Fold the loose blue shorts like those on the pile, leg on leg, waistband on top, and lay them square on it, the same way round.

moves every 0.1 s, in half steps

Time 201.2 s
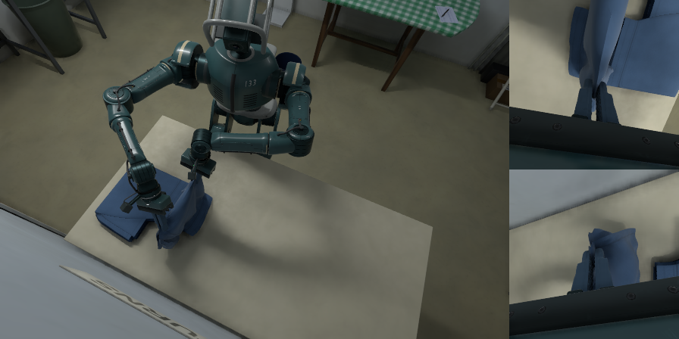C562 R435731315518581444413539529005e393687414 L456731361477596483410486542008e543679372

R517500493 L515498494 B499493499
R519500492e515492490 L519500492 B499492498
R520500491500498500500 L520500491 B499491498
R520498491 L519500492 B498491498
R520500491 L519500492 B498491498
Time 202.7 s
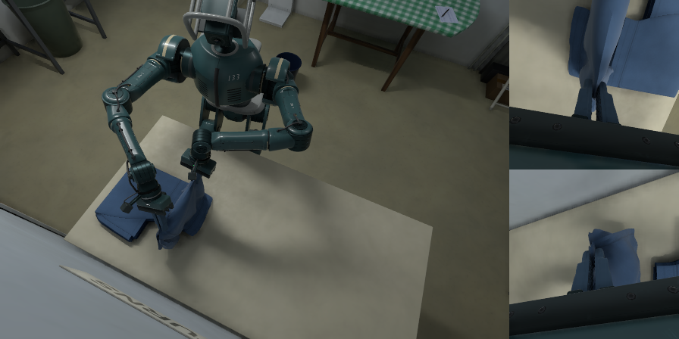C562 R436731315518581444412539529005e392687413 L456731361477596483410486542008e543680378

R520498491 L519498492 B499491498
R519500492 L519498492 B499492498
R519500492 L517500493500498500500 B499492498
R517498493e519492492 L515500494 B498493499
R514498492 L515498494 B498494499
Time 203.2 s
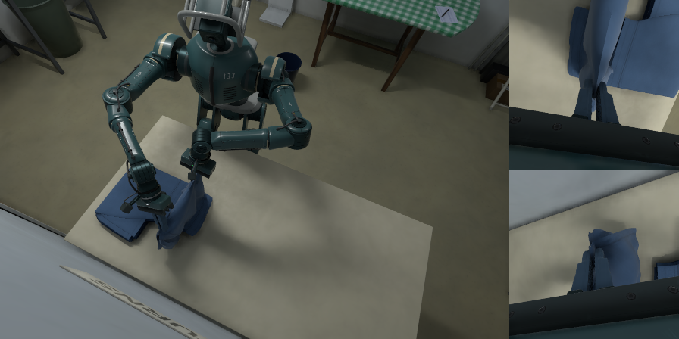C562 R436731315518581444413539529005e392687413 L456731361477596483410486542008e543680380

R513498494 L514498495 B499494499
R511500495 L511500495 B500495499
R509500496 L508500497 B500496499
R508500497 L506498498 B499497499
R506498498 L506498498 B499497500
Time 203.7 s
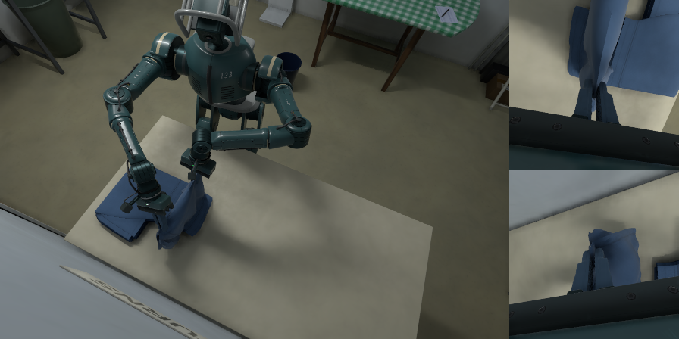C562 R436731315518581444413540529005e393687414 L456731361477596483410486542008e543680381

hold
R502500499
hold
hold
R500500500500498500500
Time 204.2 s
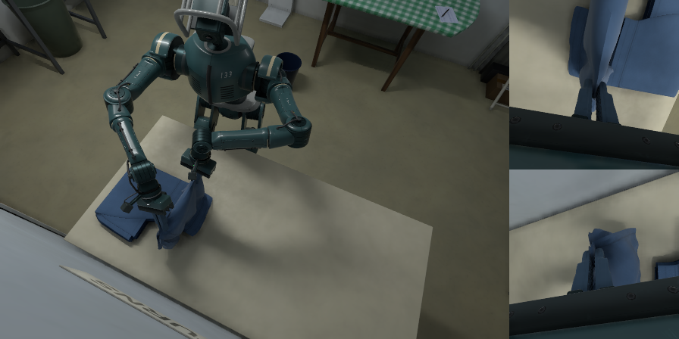C562 R436731315518581444413539529005e393688414 L456731361477596483410486542008e543680381

hold
hold
R500498500
hold
hold
hold
hold
R500500500
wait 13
R497498502 L497498502
R492498506 L491498504
R486496508501500502500 L484496509
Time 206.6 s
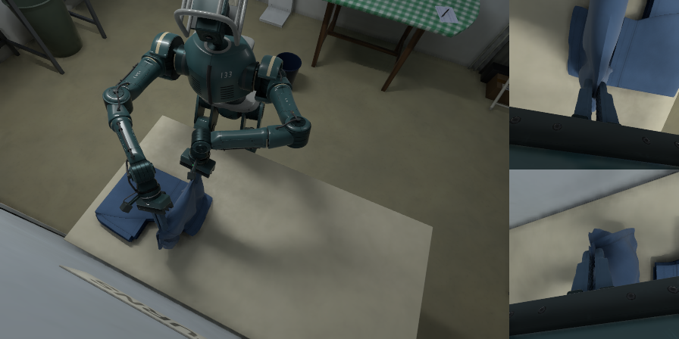C562 R435731316518581444413539528005e392688414 L455731361477596483410486542008e542680381

R480496509 L481494511
R476494512501500502500 L476494512
R472494512501502502500 L473494514
R467494516501502502500 L467494516
R465496517502500503500 L465494517
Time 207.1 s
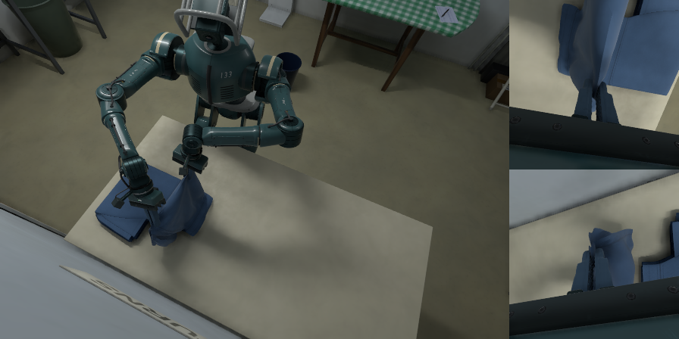C562 R428729319516582445412537529005e386686417 L448730365477596483410486542008e535679380

R464496518504500502500 L464496518
R464498518504502502500 L464496518500500500500
R465498517 L464498518
R464500518504500502500e477490516 L464500518
R463502516504500502500 L464500518500500500500
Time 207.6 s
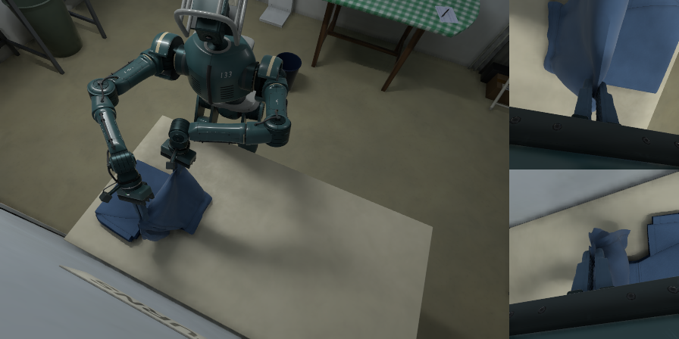C562 R418729324514584447411534531005e378685421 L438729369478596484410486542008e525678380

R464502518504500502500 L464500518502500499500
R464504518 L463502516
R463504516503500500500 L463504516
R465506517506500501500 L465506517501500502500
R467506516 L465506517
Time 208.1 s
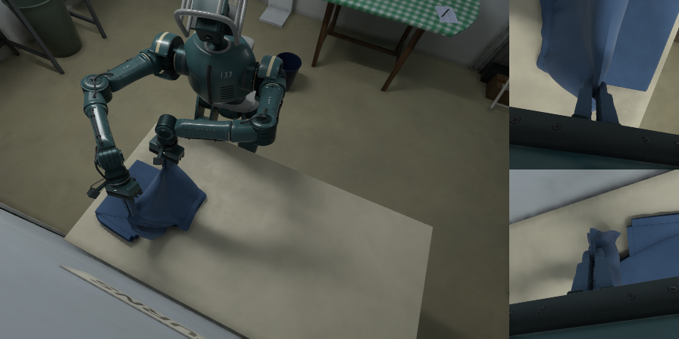C562 R408730328513586450411532532005e372685425 L428730374478596485410486542008e515679382

R467510516504502502500 L465508517
R467514516504500502500 L467512516503502500500
R469516515504500502500 L470516513
R475516513 L473516514
R478514511503500500500 L476514512
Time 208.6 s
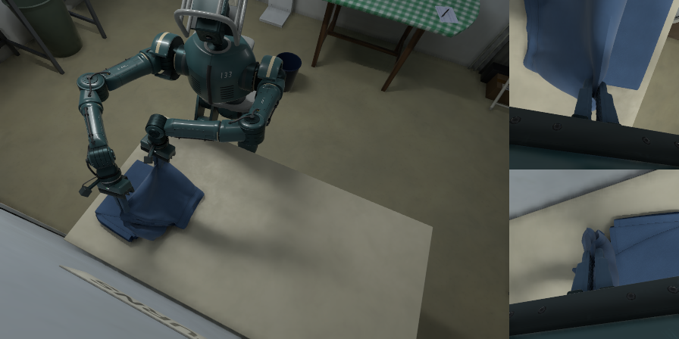C562 R400734332511588453411530533005e367687429 L420734378478597487410485542008e506681383

R481512508503500500500 L481512508501500502500
R485510506 L487510506
R491508504501500502500 L492506506
L495502503
R498500501
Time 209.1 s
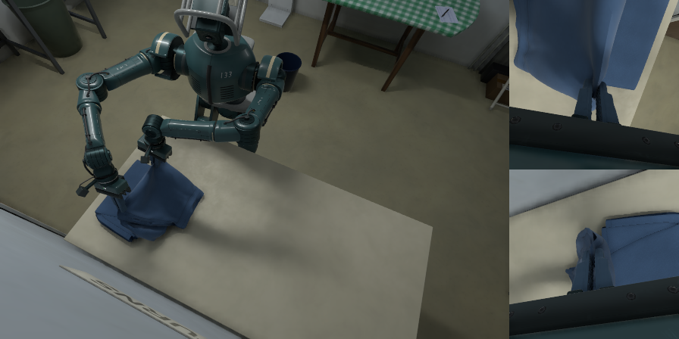C562 R396736333511588455410528534005e366688430 L416736380478597487411485542008e503682384

Re500492503 L500500500
hold
hold
hold
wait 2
R497502502 L497502502
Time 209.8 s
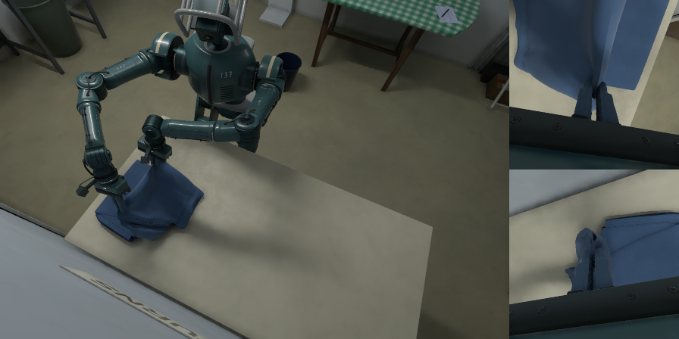C562 R395737333511588455410528534005e366688430 L416737380478597487411485542008e503682384

R493506505502500499500 L492504503
R489510505 L487508506501500502500
R486512508502500499500 L484512509
R481516511502500499500 L481516511500500503500
R476520512502500499500 L478520513501500504500
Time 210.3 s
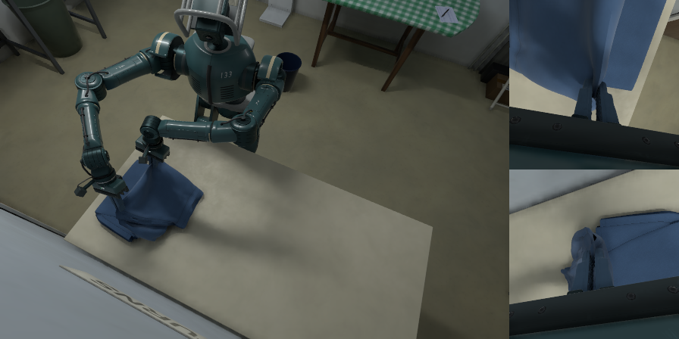C562 R393739335512589456410529534005e364689432 L412739381477597488411484542008e500684384

R474522511503500498500 L476522512502500503500
R472524512504500499500 L475522513502500503500
R473524514504500499500 L473522514501502504500
R473524514 L473524514501502504500e477510509
R472524512502500499500 L473524514503500505500
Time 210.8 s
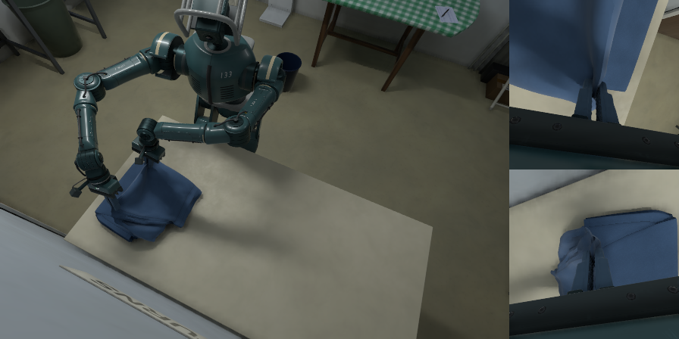C562 R386745338513590459411529535005e360693435 L406746384474596489411481542008e494688386

R473524514503498498500 L473522514503500505500
R473524514 L472522512503502505500
R473524514500500497500 L472524512503502505500
R473524514502500496500 L473524514503500505500
R472522512 L473524514503500505500
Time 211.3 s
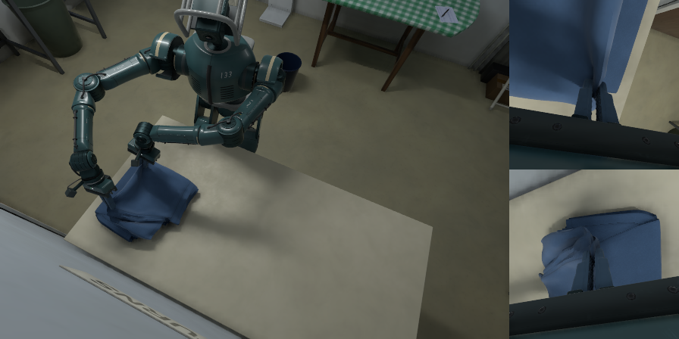C562 R377753342516591461411530535005e357697438 L397753388470595493413475542008e488693389

R474522511502500499500e492508510 L473522514502500506500
R473524514502500496500e491508511 L473522514502500506500
R473522514502498496500e492508510 L474522511502500506500
R476520512502498496500 L475520513503502505500
R480516509502500496500 L480516509502502503500
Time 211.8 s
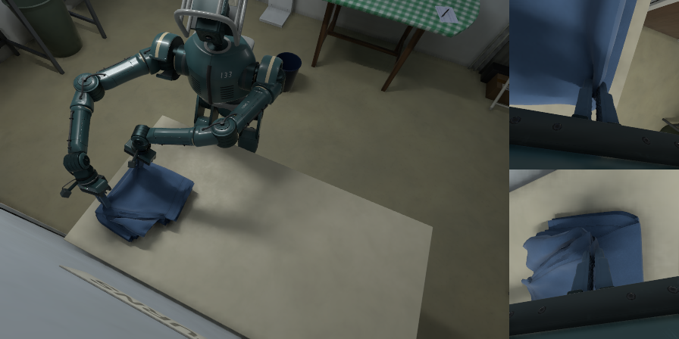C562 R370759345519591462412532534005e355700441 L390759391465594495414470542008e483699392

R483512507 L482512510501500504500
R486508505 L486510508
R491506504502500499500 L491508504501500502500
R495504503 L496504501501500502500
L498500501
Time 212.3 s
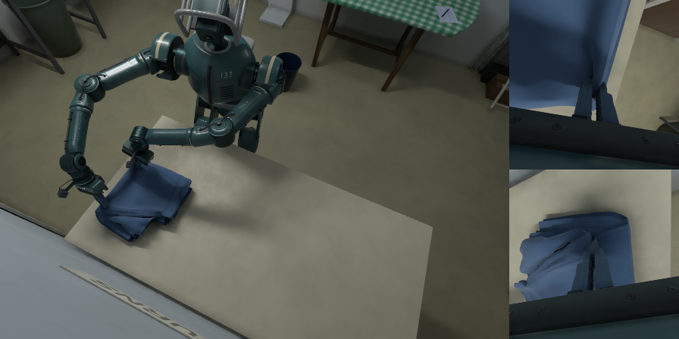C562 R367762347520591463412533535005e355701441 L387762393463593496415468542008e481701394

hold
R500500500
R500500500499500498500
R498502501
R496502501499500498500 L497502500501500502500
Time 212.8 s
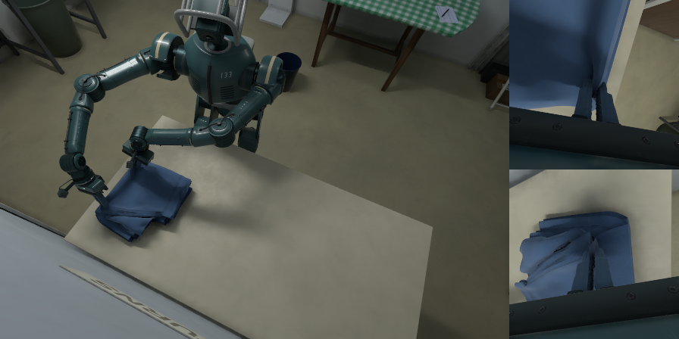C562 R367762347521591463413534535005e354702442 L387762393463593496415468542008e481701393

R493504500499498496500 L496504501
R491504501498498494500 L494506502
R491504501497500492500 L493506500
R490506502499500491500 L494506499501500502500
R487508502500498493500 L494506499
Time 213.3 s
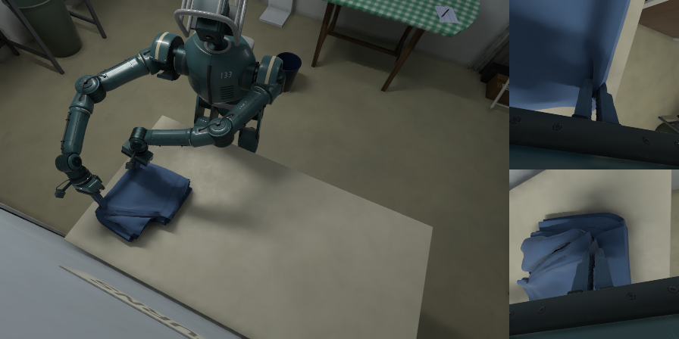C562 R364763347527589462415540533005e354704442 L385763393462593497415467541008e480702394

R488506501498498494500 L494506499503500500500
R491506501498498494500 L493506500
R490506502498500494500 L493506500
R493502500498500494500 L496506501
R493502500 L497504500
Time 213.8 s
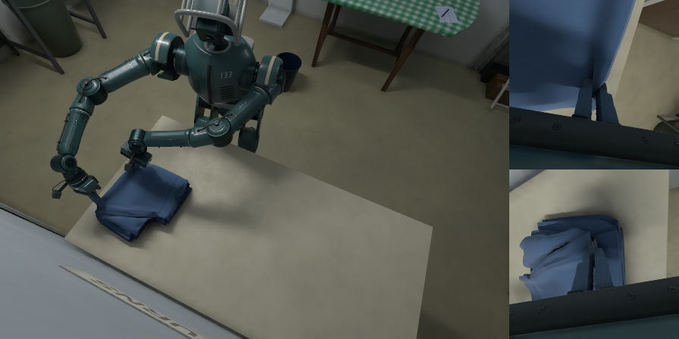C562 R362765347532586461417545532005e354707443 L384764393462593498415466541008e479704396

hold
hold
R498500501 L500502500
hold
R498500501499500498508
L498500501501500502500
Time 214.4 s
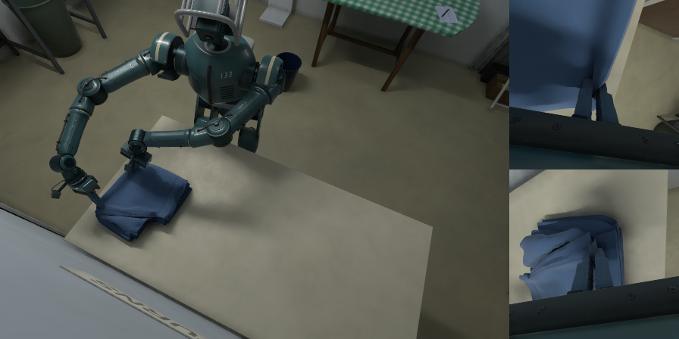C562 R361765348533586461417547531006e354707443 L384765392462593498415466541008e478704396

R497498500500500500510 L497500502501502502503
R497496500501500502505 L497500502
R498496501500500500503 L496498501501500502507
R498496501 L496496501
R497496502500500500512 L496498501501500502507
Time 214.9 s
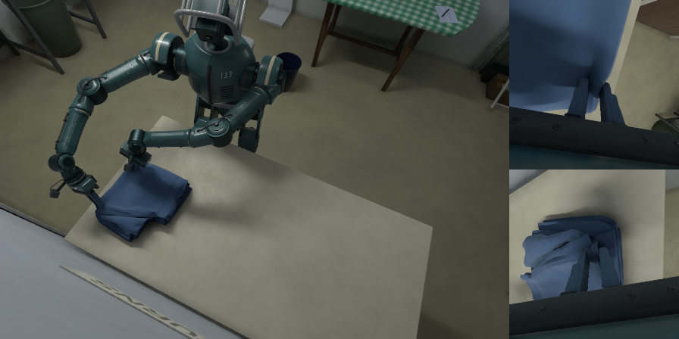C562 R361764348533586461417547531018e354707443 L383764393461592499416465541018e478704396

L494498502500500503500
R497498502500500500504 L495498503500500503503
R498498501 L497498502501500502500
R497496500 L497498500
hold
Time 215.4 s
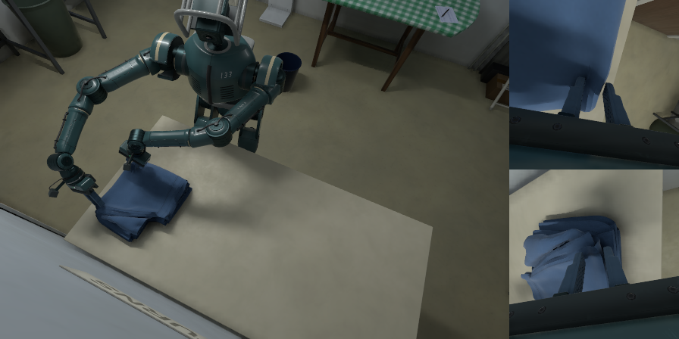C562 R360763348533586461417547531028e354706443 L382764393460591500417463541028e478704396

R500500500
hold
hold
R498500501 L498498501
R497496502500500500503 L497496502501500502503
R495492503 L497494502
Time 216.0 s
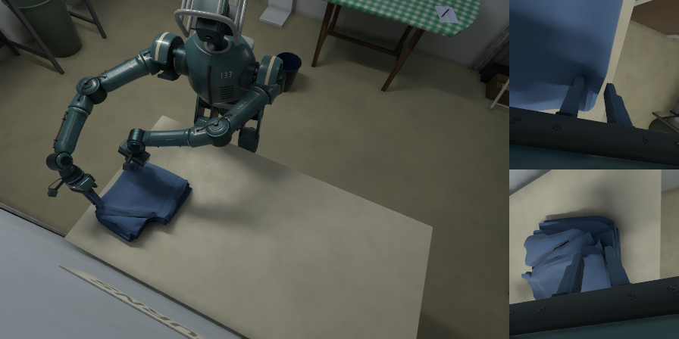C562 R360763348533586461417547531031e354706444 L381763394459591500417463541031e478704396

R493488505 L497490502500500503500
R492482506 L494482502501500504500
R490476507502500499505 L496476501502500503506
R490470510 L498472501
R488466511503500500512 L502466499502500499511
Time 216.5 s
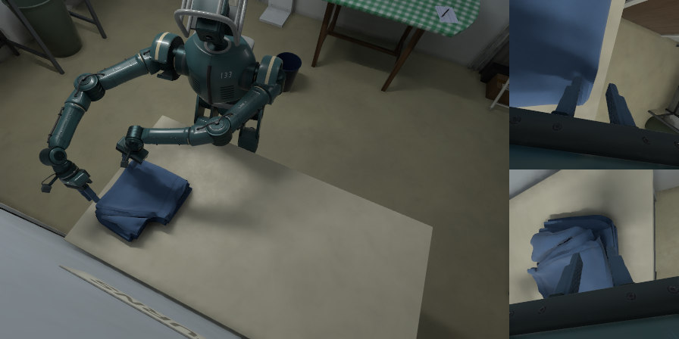C562 R357756350534586462417547532041e352704445 L380757394457590501418460541041e478702396

R488458514504498502500e495474503 L509456499501500494500
R488448514507498503514e497468502 L517446496500500490513
R487440516508500501500e500468500 L525438494500500490500
R488438518508500501513e500468503 L530434491500500490513
R489438520508498501500 L534436489501502487500
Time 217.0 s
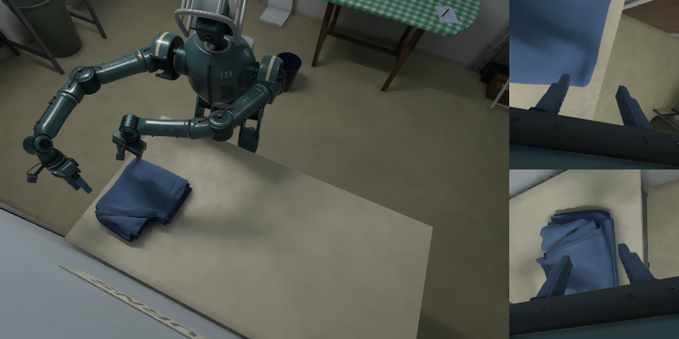C562 R353741355532589468416543534070e351696446 L386741393465594501415468541070e480692394

R491440521508498501513 L538440488500502483513
R492444523510498503500 L543442485501500480500
R493446525511500502511 L548444481501500480512
R494448526511500502500 L551448479501500480500
R496450525510498503507 L553452478501500480508
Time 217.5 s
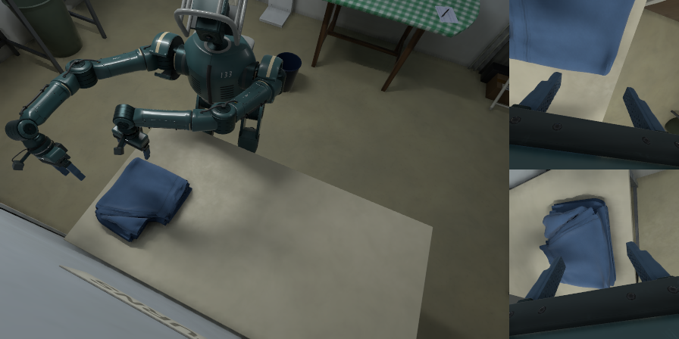C562 R351725362530592476415537537094e352689447 L400725388483598502410483541095e483682394

R497458524510498503500 L549458480502500482500
R499466520507498503504 L543466482501500484503
R499474516506500501500 L533476484500500490500
R499482513 L522482489500500493500
L511492495
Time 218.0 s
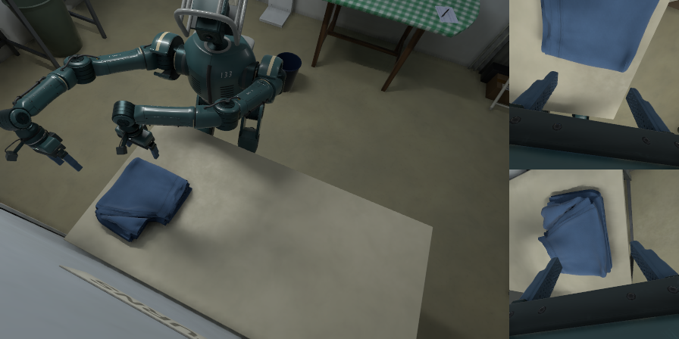C562 R351718366529594481414534538100e352684448 L409718384493600503409493541100e486677394

hold
hold
L500500500
hold
R500500500
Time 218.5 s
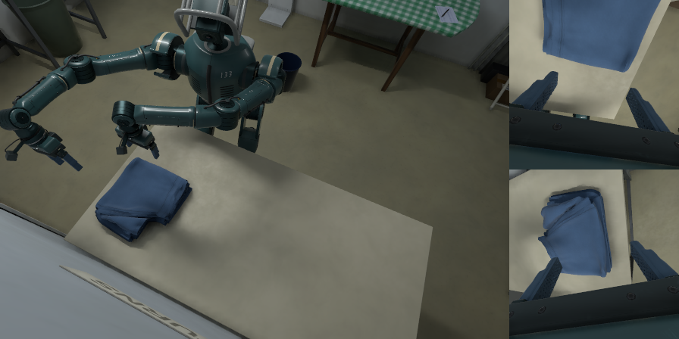C562 R351718366529594481414534538100e352684448 L409718384494600503409493541100e486677394

hold
hold
hold
hold
hold
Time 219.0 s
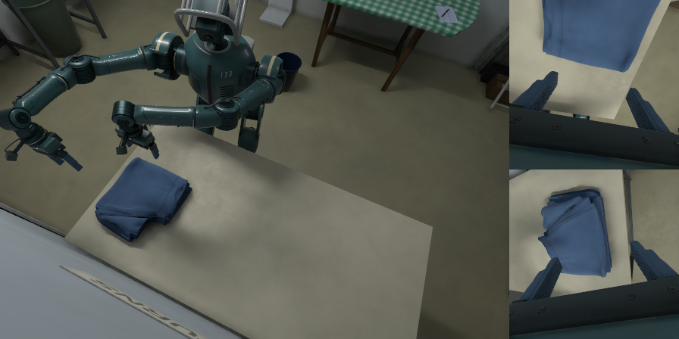C562 R351718366529594481414534538100e352684448 L409718384494600503409493541100e486677394

done
